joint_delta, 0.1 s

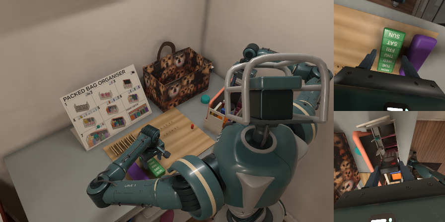R joints 93 76 -89 101 95 -90 -82, 430 -397 227, 4 8 -100, -95 -30 -6, 51. L joints 58 43 -78 112 64 -89 72, 387 156 61, 1 -1 -100, -9 100 -1, 69. Torso joints 432. Base. Camera -213 490 1102, 58 -40 -72, -56 -83 1

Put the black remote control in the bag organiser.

R495502498500502503499490 L502497501498502497500500 T499 B500500500
